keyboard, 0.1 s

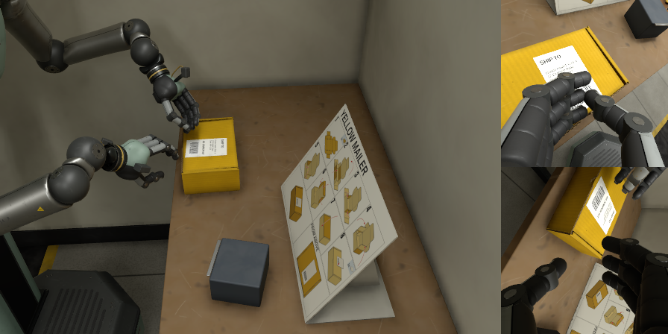R -229 787 918, 50 62 60, 39 -78 48, 40, tips 0 -30 145, 23 28 147, 0 28 146, -23 28 146. L -184 803 1099, 51 64 -58, -55 -28 -79, 0, tips 0 8 145, 23 -2 146, 0 -6 148, -23 -2 146. Base. Camera 942, -1 66 75, 100 2 0

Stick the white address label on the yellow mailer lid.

L> a7 r9 w7 q1 l1 z16 thumb 0 10 0 index 0 -10 0 middle 0 -10 0 ring 0 -11 0
